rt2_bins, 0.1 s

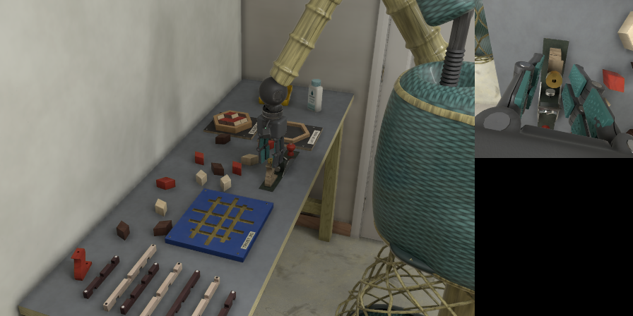R 526 66 103, 0 0 -100, 100 1 0, 38. Base. Camera -208 1326 957, 49 -71 -51, -83 -56 -1

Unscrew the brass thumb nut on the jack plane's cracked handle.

0 128 129 127 128 128 94 169 128 128 128
